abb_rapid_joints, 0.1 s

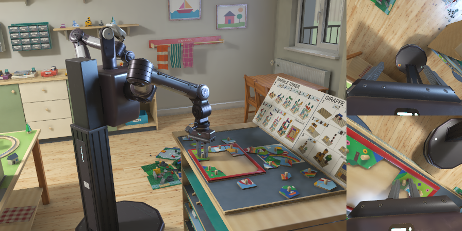R joints 54 144 -79 130 -63 14 79, 126 -523 38, 0 0 -100, -6 100 0, 24. L joints 162 43 -117 141 -65 51 -173, 283 138 205, 0 0 -100, 0 -100 0, 110. Torso joints 584. Base. Camera -908 -1329 667, 69 65 -32, 67 -74 -4
T_ROB_R: MoveAbsJ [54.5,144.0,-79.3,129.9,-62.9,13.8,78.7], vmax, fine, tool0;
T_ROB_R: g_MoveTo 23.7;
T_ROB_L: MoveAbsJ [161.8,42.9,-116.9,141.1,-64.9,50.9,-172.7], vmax, fine, tool0;
T_ROB_L: g_MoveTo 110.0;
Set_torso [583.8];
Set_base [0.0,0.0,0.0];

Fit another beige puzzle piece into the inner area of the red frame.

T_ROB_R: MoveAbsJ [54.3,144.5,-78.3,130.0,-63.5,14.6,78.8], vmax, fine, tool0;
